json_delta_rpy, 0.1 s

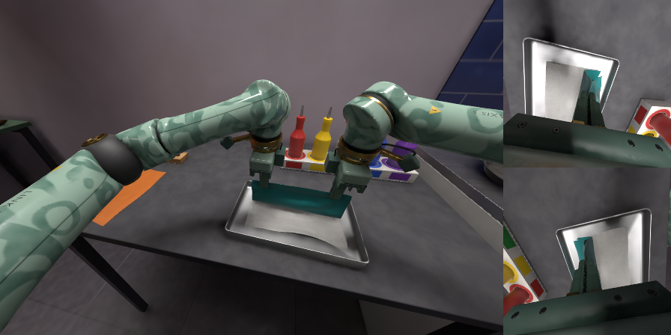R 568 -126 946, 16 -1 -99, -99 6 -16, 2. L 577 53 946, 15 -1 -99, 99 -6 16, 2. Base. Camera 226 17 1233, 81 16 -57, 20 -98 0

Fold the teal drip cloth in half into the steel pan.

{"right": {"position": {"x": -5.6, "y": 0.2, "z": -4.7}, "rotation": {"roll": -0.1, "pitch": -1.2, "yaw": 0.0}, "grip": 0.00}, "left": {"position": {"x": -5.8, "y": 0.1, "z": -5.0}, "rotation": {"roll": -0.1, "pitch": -1.1, "yaw": 0.0}}}
